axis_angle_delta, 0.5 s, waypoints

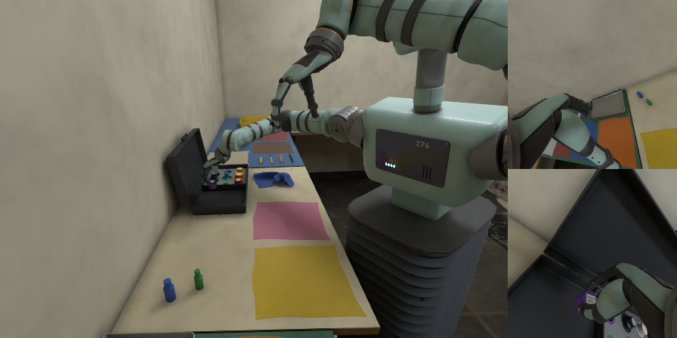R 436 -600 95, 1 1 -100, 60 -80 0, 22, tips 13 22 104, 18 55 105, 3 58 105. L 497 -39 448, 0 0 -100, -100 0 0, 81, tips 13 10 103, 18 -89 104, 3 -90 105. Base. Camera 836 326 548, -51 -77 -38, -82 56 -4

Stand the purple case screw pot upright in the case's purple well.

right position: -4.5 -11.0 -0.4; rotation: -0.03 0.03 -1.00 14.4; gripper: 0.7; thumb: 0.1 1.3 -0.4; index: -0.1 -0.8 -0.2; middle: 0.0 -0.5 -0.2
left position: 0.0 0.0 0.0; rotation: 0.91 -0.39 0.14 0.1
base: 0.0 0.0 0.0
